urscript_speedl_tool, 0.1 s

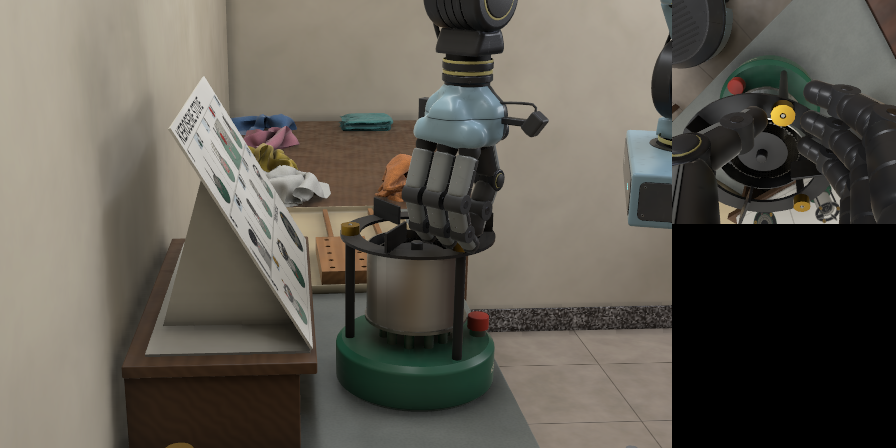R 154 327 1093, 0 100 1, -65 1 -76, 30, tips 0 -28 176, 30 26 178, 0 26 178, -30 26 178. Base. Camera 1369, 0 29 96, 100 0 0

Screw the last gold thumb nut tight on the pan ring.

speedl(in_tool([0.000, 0.000, 0.000, -0.01, 0.03, -1.69]), a=5)
rq_move(205)
set_thumb([0.000, 0.000, 0.000])
set_index([0.000, 0.000, 0.000])
set_middle([0.000, 0.000, 0.000])
set_ring([0.000, 0.000, 0.000])
set_base([0.000, 0.000, 0.00])
